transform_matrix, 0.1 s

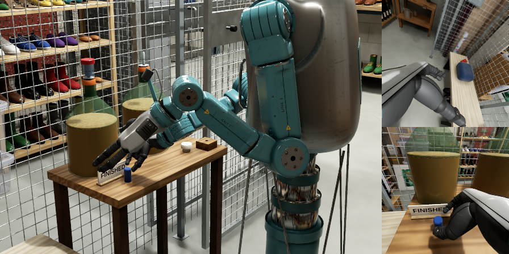R 541 -13 58, 44 45 -78, 71 -70 0, 26, tips 15 18 125, 15 75 126, 6 44 74. L 385 409 292, 78 -33 -53, -10 -91 41, 96, tips 15 12 123, 21 -106 124, 4 -106 125. Base. Camera -132 1377 705, 30 -90 -32, -95 -32 0
right matrix: 0.548 0.712 0.439 0.541 0.556 -0.702 0.445 -0.013 0.625 0.000 -0.780 0.058; gripper: 0.026; thumb: 0.015 0.018 0.125; index: 0.015 0.075 0.126; middle: 0.006 0.044 0.074
left matrix: 0.612 -0.105 0.784 0.385 0.267 -0.906 -0.329 0.409 0.745 0.410 -0.526 0.292; gripper: 0.096; thumb: 0.015 0.012 0.123; index: 0.021 -0.106 0.124; middle: 0.004 -0.106 0.125
base: 0.000 0.000 0.000

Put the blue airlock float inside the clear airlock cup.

right matrix: 0.545 0.712 0.443 0.547 0.549 -0.702 0.453 -0.008 0.633 -0.003 -0.774 0.047
left matrix: 0.611 -0.105 0.784 0.385 0.267 -0.906 -0.330 0.409 0.745 0.411 -0.526 0.292
